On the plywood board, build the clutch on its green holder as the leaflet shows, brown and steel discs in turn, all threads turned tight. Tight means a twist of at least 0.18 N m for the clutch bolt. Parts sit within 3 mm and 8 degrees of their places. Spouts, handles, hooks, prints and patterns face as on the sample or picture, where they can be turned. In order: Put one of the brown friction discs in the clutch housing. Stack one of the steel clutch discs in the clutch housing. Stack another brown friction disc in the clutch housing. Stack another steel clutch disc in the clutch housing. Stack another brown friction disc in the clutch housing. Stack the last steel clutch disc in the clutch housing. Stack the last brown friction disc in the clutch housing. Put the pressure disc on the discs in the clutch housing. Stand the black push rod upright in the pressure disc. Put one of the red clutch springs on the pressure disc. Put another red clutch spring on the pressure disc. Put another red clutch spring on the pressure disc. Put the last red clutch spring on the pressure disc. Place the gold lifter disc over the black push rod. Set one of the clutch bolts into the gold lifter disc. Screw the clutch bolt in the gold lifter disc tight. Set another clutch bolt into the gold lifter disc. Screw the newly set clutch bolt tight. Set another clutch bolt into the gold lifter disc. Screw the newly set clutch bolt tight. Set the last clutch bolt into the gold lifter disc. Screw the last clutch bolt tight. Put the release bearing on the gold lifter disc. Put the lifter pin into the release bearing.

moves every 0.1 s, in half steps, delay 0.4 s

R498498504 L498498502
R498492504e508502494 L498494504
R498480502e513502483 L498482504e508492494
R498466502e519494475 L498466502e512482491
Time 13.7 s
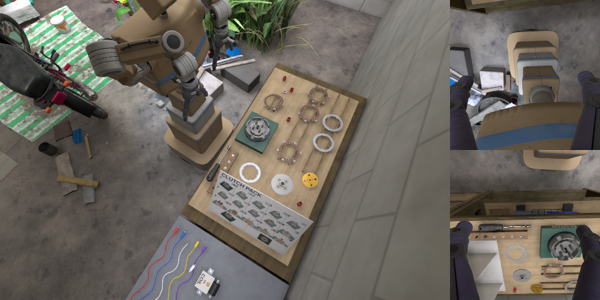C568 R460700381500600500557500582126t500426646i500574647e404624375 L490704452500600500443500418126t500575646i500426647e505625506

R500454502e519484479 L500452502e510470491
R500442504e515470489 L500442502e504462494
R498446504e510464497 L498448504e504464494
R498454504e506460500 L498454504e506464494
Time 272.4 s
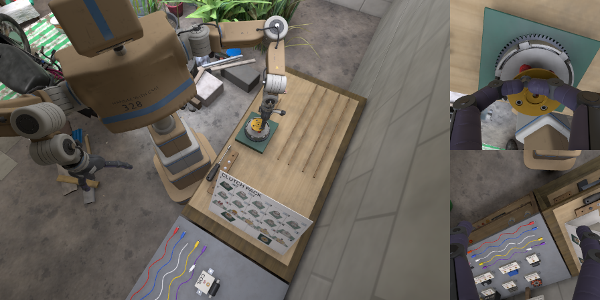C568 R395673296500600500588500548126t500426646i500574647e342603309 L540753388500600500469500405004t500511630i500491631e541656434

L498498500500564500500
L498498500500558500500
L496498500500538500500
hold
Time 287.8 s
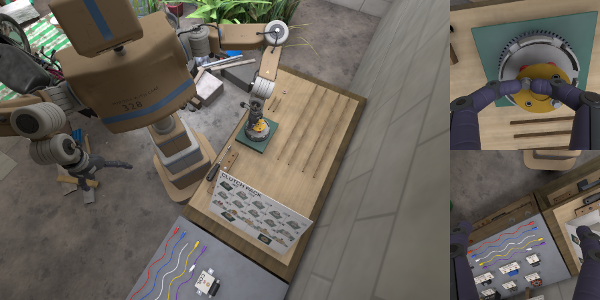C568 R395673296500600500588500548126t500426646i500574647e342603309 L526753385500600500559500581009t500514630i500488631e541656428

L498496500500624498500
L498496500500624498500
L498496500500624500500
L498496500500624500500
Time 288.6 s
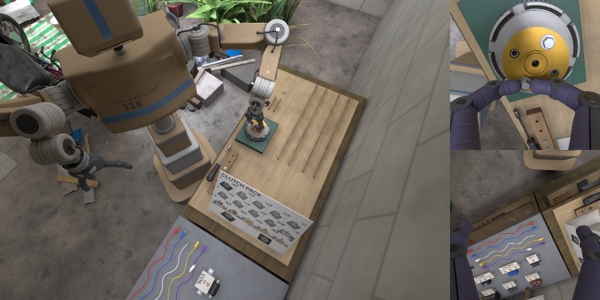C568 R395673296500600500588500548126t500426646i500574647e342603309 L527753385500600500567500426009t500513631i500488631e541655428

L500496500500624500500
L500496500500626500500
L500496500500624500500
L500496500500624500500
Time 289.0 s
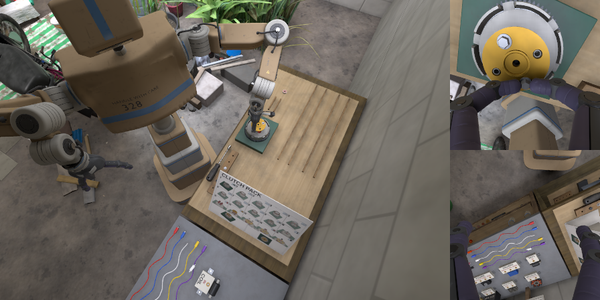C568 R395673296500600500588500548126t500426646i500574647e342603309 L527753385500600500485500401009t500513631i500488631e541655428

L498496500500614500500
L498496500500574500500
L500496500500530500500
hold
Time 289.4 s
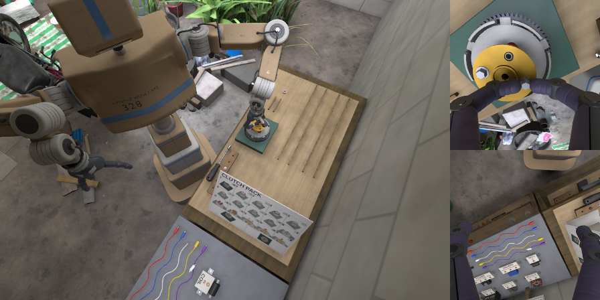C568 R395673296500600500588500548126t500426646i500574647e342603309 L527753385500600500408500460009t500514631i500488631e541655428

hold
Lt500492495i500512492
L498496500500494500500t500497499i500504498
L498496500500482500500t500501500i500499500
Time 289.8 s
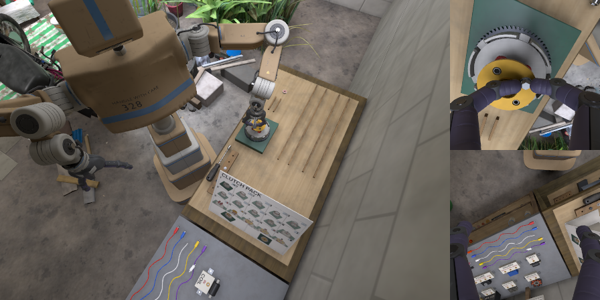C568 R395673296500600500588500548126t500426646i500574647e342603309 L527753385500600500401500513009t500514631i500488631e541655428

L498496502500466500500t500504500i500497500
L498496502500432498500t500504500i500495500
L496496502500402498500
L496494502500386500500t500500499e502500500
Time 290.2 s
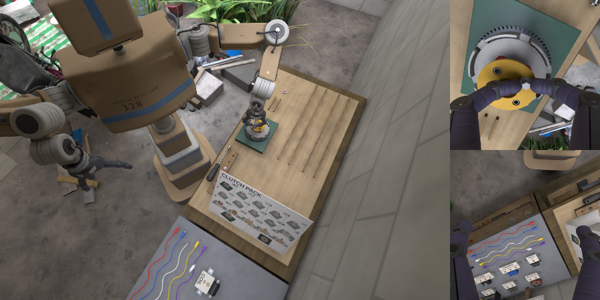C568 R395673296500600500588500548126t500426646i500574647e342603309 L527753385500600501401500512009t500514631i500488631e541655428

L496494504500384500500
L496496502500380500500t500499499i500500499
L496496502500382500500
L496496502500380500500e502502496
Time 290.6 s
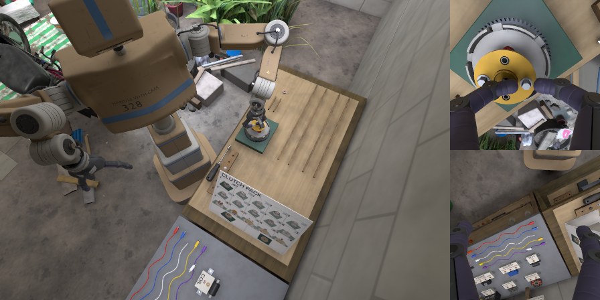C568 R395673296500600500588500548126t500426646i500574647e342603309 L527753385500600500409500458017t500518631i500484631e541656428

L496496500500384500500
L496496500500384500500
L496496500500382500500
L496498500502382500500
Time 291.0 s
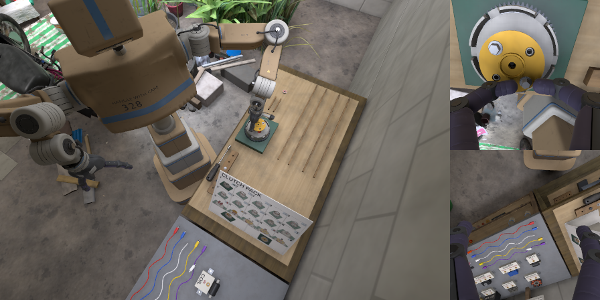C568 R395673296500600500588500548126t500426646i500574647e342603309 L527752385499600500462500407016t500517630i500484631e541657429

L496498500502382500500e502498492
L496498500500382498500
L496496500500380498500
L498496500500380500500
